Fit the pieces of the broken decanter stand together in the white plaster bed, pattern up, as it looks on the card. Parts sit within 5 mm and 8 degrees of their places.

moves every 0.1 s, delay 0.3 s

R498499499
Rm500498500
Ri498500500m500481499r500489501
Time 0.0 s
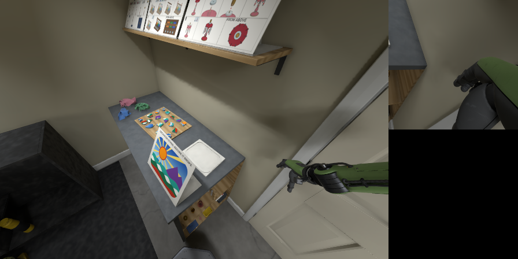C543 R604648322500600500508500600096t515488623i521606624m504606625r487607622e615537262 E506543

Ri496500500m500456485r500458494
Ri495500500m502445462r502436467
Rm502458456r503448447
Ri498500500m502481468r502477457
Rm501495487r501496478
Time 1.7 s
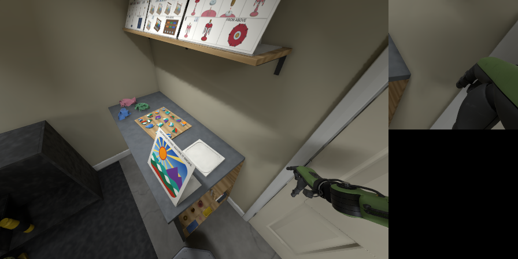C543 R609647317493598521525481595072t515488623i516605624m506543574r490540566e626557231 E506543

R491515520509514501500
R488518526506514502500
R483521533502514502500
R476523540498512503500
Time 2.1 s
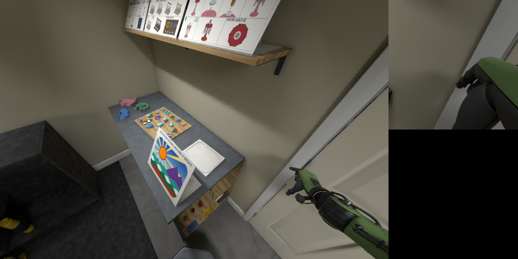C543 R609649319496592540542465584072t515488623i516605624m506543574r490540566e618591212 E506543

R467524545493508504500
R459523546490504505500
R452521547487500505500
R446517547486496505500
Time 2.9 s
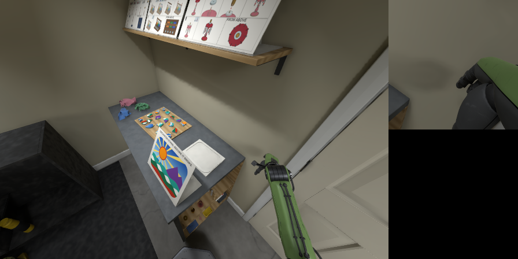C543 R589663350494596527561482577072t515488623i516605624m506543574r490540566e571637245 E506543

R434486538483482502500
R434480534483479502500
R436474528482478501500
R440470522482477500500
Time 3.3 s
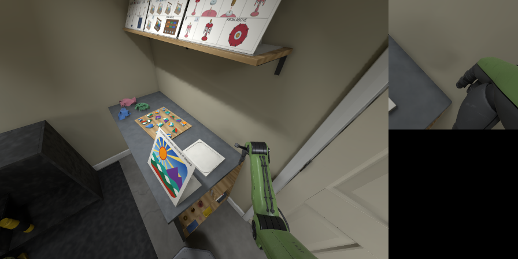C543 R568663365486599502545505589072t515488623i516605624m506543574r490540566e555630271 E506543

R447468514484479499500
R455469507485481498500
R464474501488485498500
R472479497490488498500
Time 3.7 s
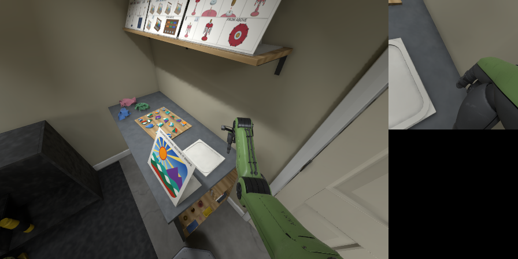C543 R547653375488595473515529595072t515488623i516605624m506543574r490540566e544612293 E506543

R480487495494493498500
hold
hold
hold
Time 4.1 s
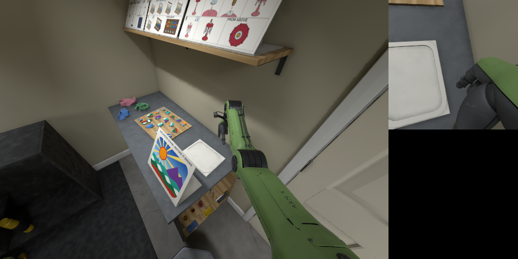C543 R537642376498589454494545589072t515488623i516605624m506543574r490540566e540592304 E506543

R493500495
R498498500505503499500
R505496505510506499500
R512494510516508499500
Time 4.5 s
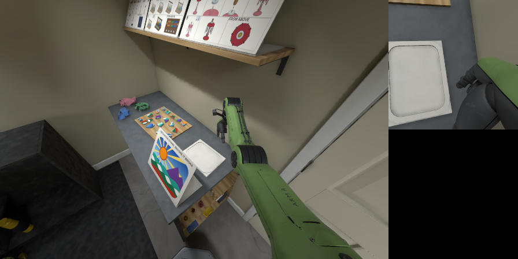C543 R537640375499588452492547588072t515488623i516605624m506543574r490540566e541591304 E506543

R517490512521510499500
R521486511524511499500
R522482508525512499500
R523479504526511499500
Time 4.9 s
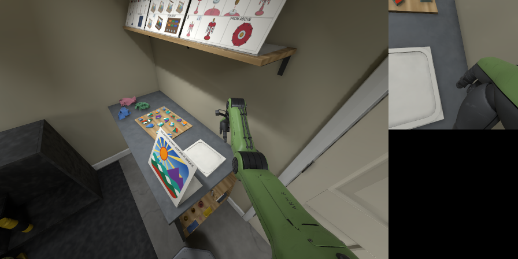C543 R542638379497593464498536593072t515488623i516605624m506543574r490540566e544597300 E506543

R523477501526510498500
R523475496526510498500
R520473492526509498500
R515474489524507498500
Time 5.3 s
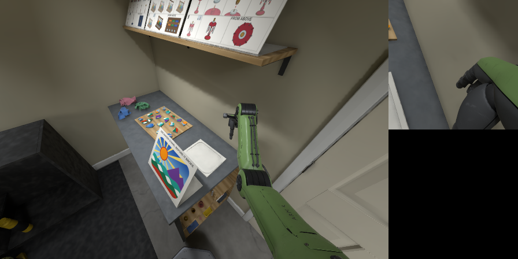C543 R553632384494600499514502599072t515488623i516606624m506543574r490540566e549611291 E506543

R509476488521506497500
R501480490517504498500
R494486493512503498500
R490492498507502498500
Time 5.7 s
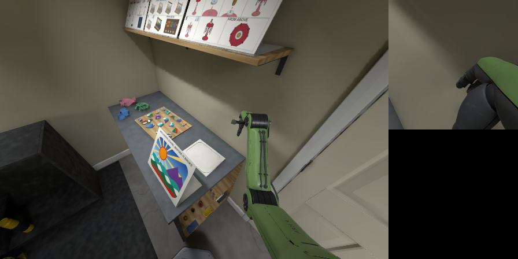C543 R563621384497594535525467591072t515488623i516606624m506543574r490540566e552622282 E506543

hold
R489501501
hold
E498500
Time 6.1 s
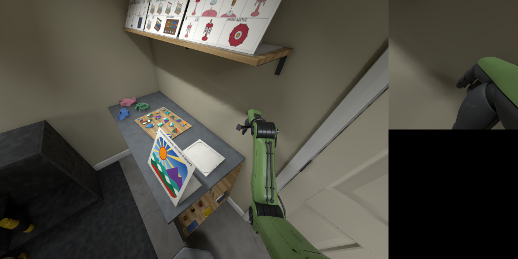C543 R567614381500586552528450582072t515488623i516605624m506543574r490540566e556627276 E506543

E482501
E453502
E418504
E388506
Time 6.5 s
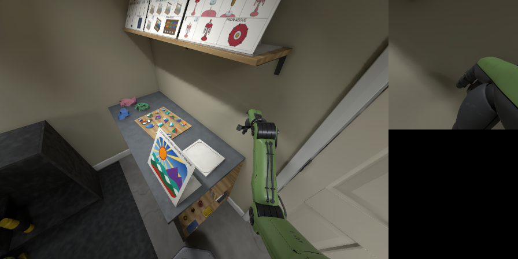C543 R567614381500585552528450582072t515488623i516605624m506543574r490540566e555627276 E506543

E372507
E373507
E391506
E424504
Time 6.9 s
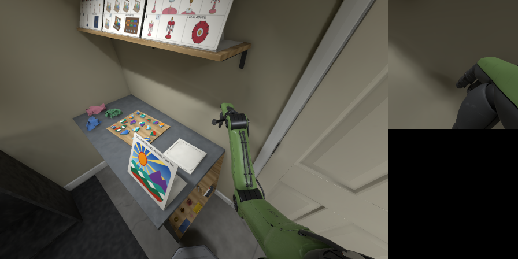C544 R524613392487585550505450586072t515488623i516605624m506543574r490540566e540627287 E491543

hold
hold
hold
hold
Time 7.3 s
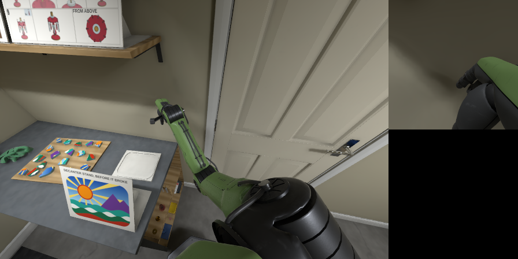C546 R445613383465585538465450579072t515488623i516605624m506543574r490540566e507626298 E464545

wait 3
B500500502
B500500506
B499500512
B499500519
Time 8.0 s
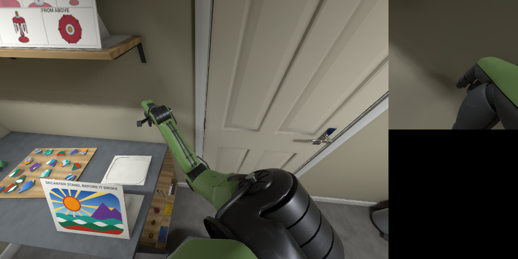C546 R435613379463585536460450577072t515488623i516605624m506543574r490540566e503626298 E460545

B499500525
R488501491 B499500531
B498500537
R488502492 B498500543
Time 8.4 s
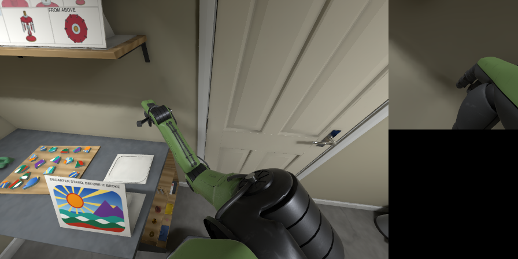C546 R435613379463585536460450577072t515488623i516605624m506543574r490540566e503626298 E460545

B498500548
B498500554
B497500559
R488501491 B497500564
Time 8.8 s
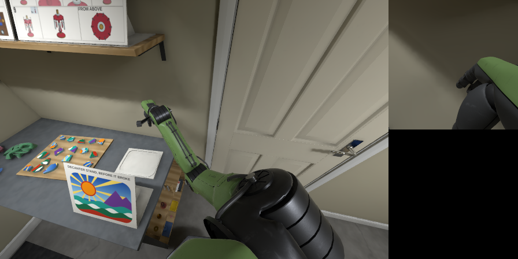C546 R435613379463585536460450577072t515488623i516605624m506543574r490540566e502626297 E460545

B497500568
B497500572
R493501495500501500500 B496500575
B496500579
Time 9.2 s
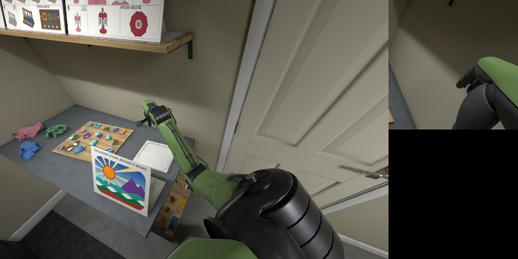C546 R435613379463586536460450577072t515488623i516606624m506543574r490540566e502626297 E460545

B496500582
B496500585
R496500498 B496500587
B496500589
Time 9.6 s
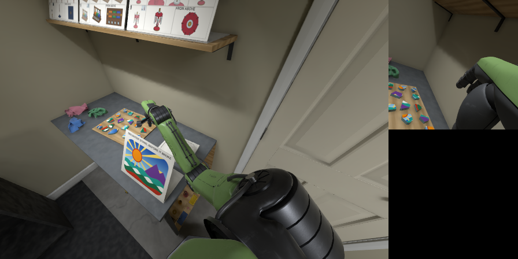C545 R436613381463586536460450577072t515488623i516606624m506543574r490540566e507625302 E460545

B496500590
R498501499 B495500593
B495500592
B496500592
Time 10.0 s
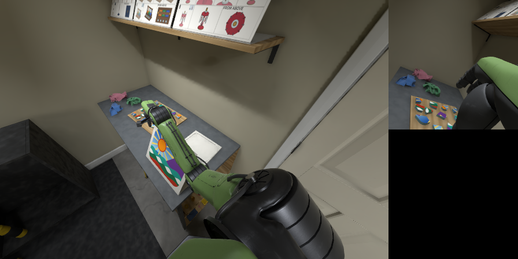C546 R436613380463586536460450577072t515488623i516606624m506543574r490540566e506626301 E460545

B496500592
B496500591
B495500589
B496500587
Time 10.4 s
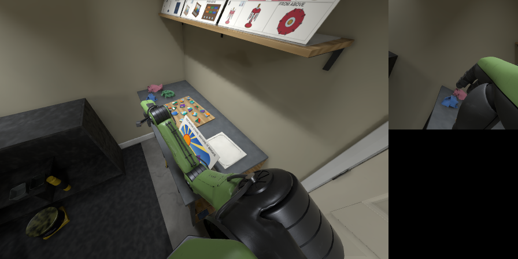C546 R434613378462586535460451577072t515488623i516606624m506543574r490540566e502625296 E460545

B496500584
B497500582
B496500579
B496500575
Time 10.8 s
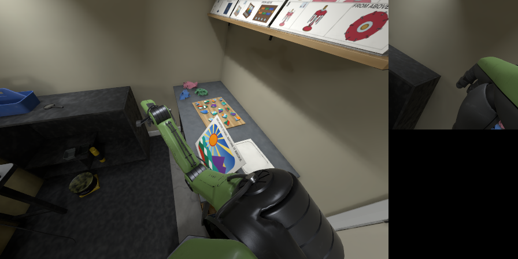C546 R434612379462585536460450577072t515488623i516606624m506543574r490540566e501626298 E460545

B496500572
B497500568
R489502493 B497500562
B497500557
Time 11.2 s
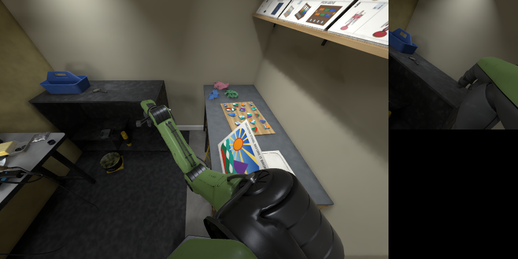C546 R434613379462586536460450577072t515488623i516605624m506543574r490540566e502626298 E460545

B497500553
B497500548
R490502492 B498500542
B498500535
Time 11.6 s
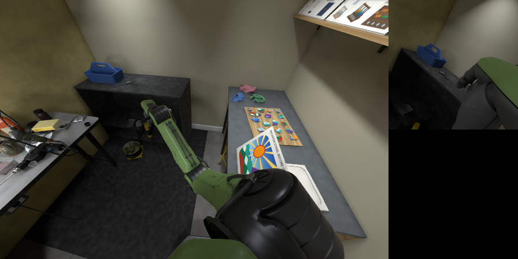C546 R435613379463586536460450577072t515488623i516605624m506543574r490540566e502625297 E460545

B498500529
B499500524
R490501492 B499500518
R490502493 B499500511
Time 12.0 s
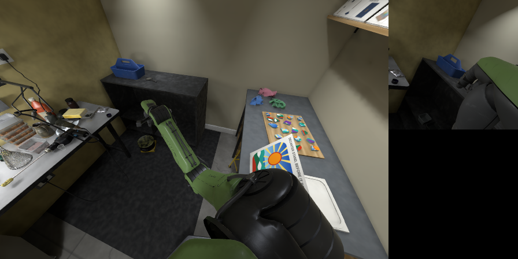C546 R435612379462585536460450577072t515488623i516605624m506543574r490540566e502626298 E460545

B500500504
B503500497
B509500488
B517500477
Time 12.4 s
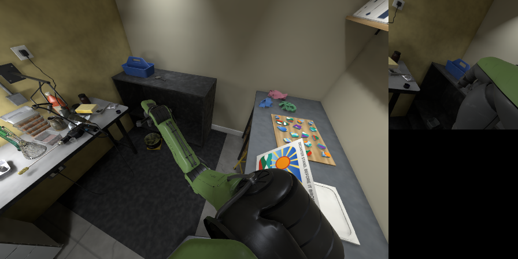C546 R435613379463586536460450577072t515488623i516605624m506543574r490540566e503626298 E460545

R489503494 B524500467
B531499457
R490503496 B538499449
R493505502 B545498442
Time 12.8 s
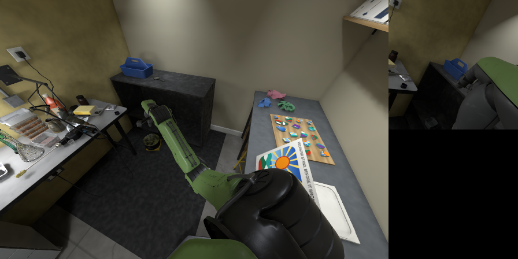C546 R435612379462585536460450577072t515488623i516605624m506543574r490540566e502626299 E460545

B550497434
B555496426
R499504505 B558496422
R500499498500500500500 B561495418
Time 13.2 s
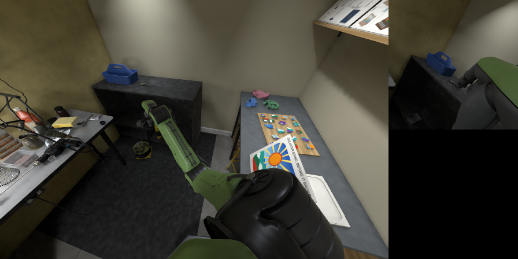C545 R435611383463585537460449577072t515488623i516605624m506543574r490540566e504626307 E460545

B564495414
B566494413
B567494413
R500504502500500500500 B568494412
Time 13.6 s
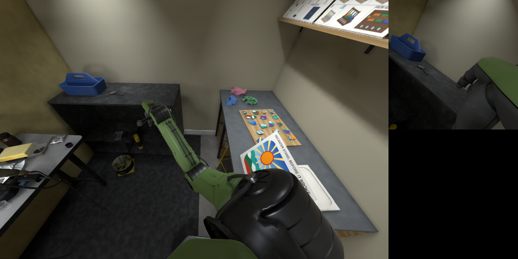C545 R435613383463586537461450577072t515488623i516605624m506543574r490540566e504626305 E460545

B566494415
B564494417
B561495422
R497503501 B557495427
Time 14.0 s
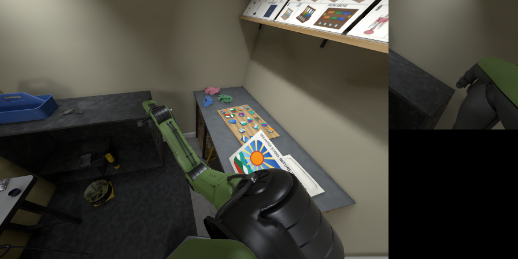C546 R436614381463586536461451578072t515488623i516606624m506543574r490540566e506626299 E460545

B553496432
B549496438
R494500495 B544497446
B538497453
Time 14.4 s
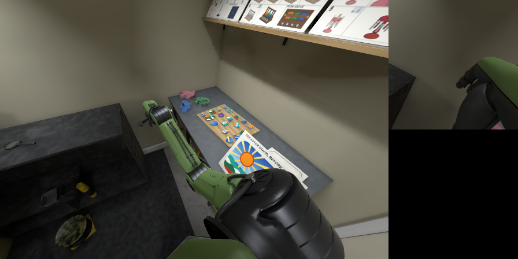C546 R436613381463586536461450577072t515488623i516605624m506543574r490540566e505626301 E460545

R490502496 B531498463
B523498472
B516499481
B509499487
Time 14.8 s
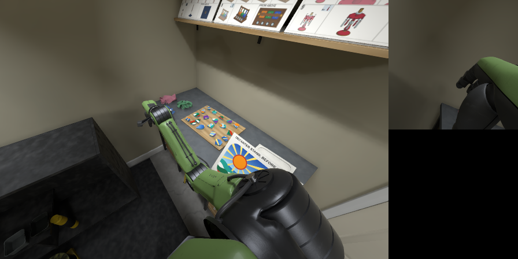C546 R435613381463585536461450577072t515488623i516606624m506543574r490540566e502626301 E460545

R498499494 B507499495
B515499498
B527499499
B531499503
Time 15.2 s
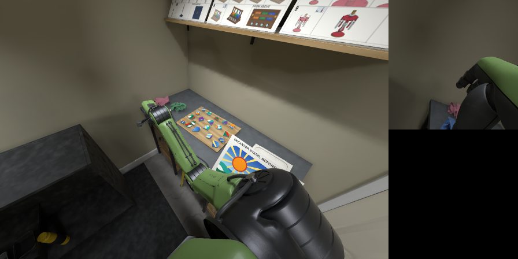C546 R436614381464586536460451577072t515488623i516605624m506543574r490540566e508626301 E460545

B522499505
hold
hold
hold
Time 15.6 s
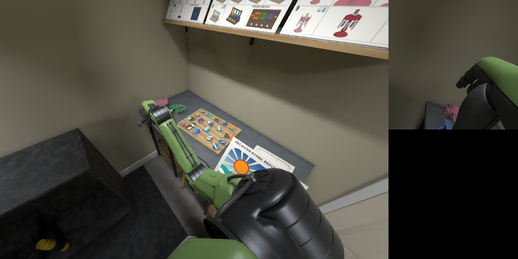C546 R436613380463585536461450577072t515488623i516606624m506543574r490540566e505626300 E460545

hold
R494506504
R491506503500500499500
hold
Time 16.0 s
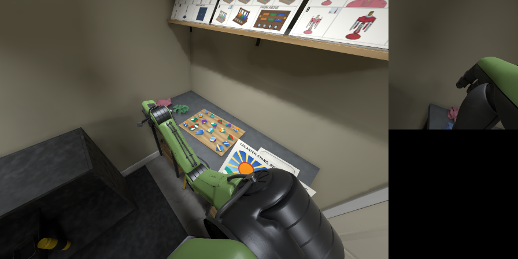C545 R436612381463585537461450577072t515488623i516605624m506543574r490540566e505627302 E460545

hold
hold
hold
R503507510498502497500 B500500500
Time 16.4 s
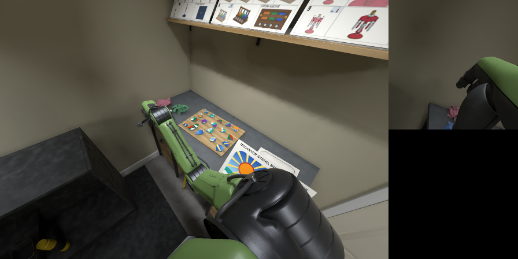C546 R436614380463586536460450577072t515488623i516605624m506543574r490540566e507626300 E460545

R509510520495505494500
R520513531492508492500
R528516538489510490500
R536517542488512489500
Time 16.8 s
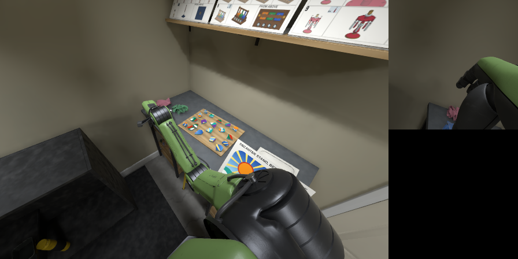C546 R437614381464586536460451578072t515488623i516605624m506543574r490540566e506626301 E460545

R541516542487513489500
R545515539486515490500
R548513536485515491500
R552511532485516492500
